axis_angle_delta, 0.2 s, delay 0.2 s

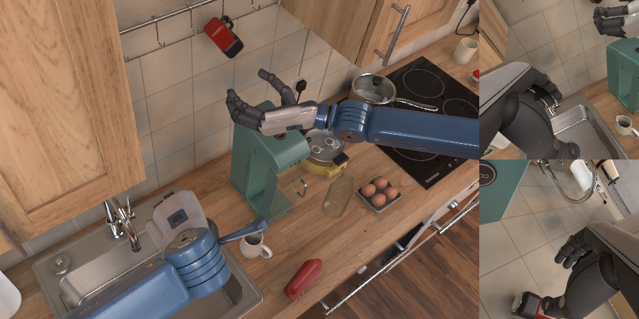R 911 -355 534, 99 3 15, 4 90 -44, 72, tips 21 20 176, 30 113 178, 5 113 178, -18 114 173, -39 116 155. L 656 -42 485, 5 -27 -96, -100 6 -7, 94, tips 21 -9 177, 30 -124 178, 6 -125 178, -18 -125 173, -39 -128 155. Camera 286 196 1330, 46 -39 -80, -59 -81 6

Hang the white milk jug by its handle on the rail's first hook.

right position: 0.0 0.1 0.1; rotation: -0.49 -0.57 0.66 0.1; thumb: 0.0 -0.1 0.0; index: 0.0 0.0 0.0; middle: 0.0 -0.1 0.0; ring: 0.0 0.0 0.0; little: 0.0 0.0 0.0
left position: 2.0 -3.7 -9.5; rotation: -0.94 -0.07 -0.34 13.5; gripper: 9.4; thumb: 0.0 0.0 0.0; index: 0.0 0.0 0.0; middle: 0.0 0.0 0.0; ring: 0.0 0.0 0.0; little: 0.0 0.1 0.0
